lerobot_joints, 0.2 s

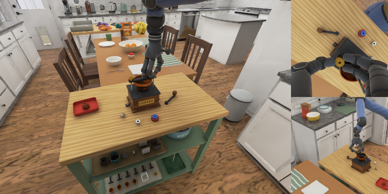R joints 125 23 -116 97 -76 31 18, 780 -78 173, -1 0 -100, -79 61 1, 18, tips 0 -22 158, 15 18 159, -15 18 159. Torso joints 497. Base. Head -3 38. Camera 143 -7 525, 79 -3 -62, -4 -100 0
{"j1.pos": 125.2, "j2.pos": 22.5, "j3.pos": -115.8, "j4.pos": 96.8, "j5.pos": -75.5, "j6.pos": 30.8, "j7.pos": 18.3, "grip.pos": 12, "thumb_x.pos": 0.0, "thumb_y.pos": -22.3, "thumb_z.pos": 158.2, "index_x.pos": 15.2, "index_y.pos": 18.5, "index_z.pos": 159.2, "middle_x.pos": -15.2, "middle_y.pos": 18.0, "middle_z.pos": 159.0, "t1.pos": 496.7, "forward.pos": 0.0, "left.pos": 0.0, "turn_left.pos": 0.0, "pan.pos": -2.5, "tilt.pos": 37.8}

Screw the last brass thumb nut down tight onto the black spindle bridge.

{"j1.pos": 125.9, "j2.pos": 22.4, "j3.pos": -116.6, "j4.pos": 97.2, "j5.pos": -74.5, "j6.pos": 30.8, "j7.pos": 8.5, "grip.pos": 12, "thumb_x.pos": 0.0, "thumb_y.pos": -21.7, "thumb_z.pos": 158.0, "index_x.pos": 15.2, "index_y.pos": 19.0, "index_z.pos": 159.2, "middle_x.pos": -15.2, "middle_y.pos": 18.4, "middle_z.pos": 158.9, "t1.pos": 496.6, "forward.pos": 0.0, "left.pos": 0.1, "turn_left.pos": 0.0, "pan.pos": -2.4, "tilt.pos": 37.9}
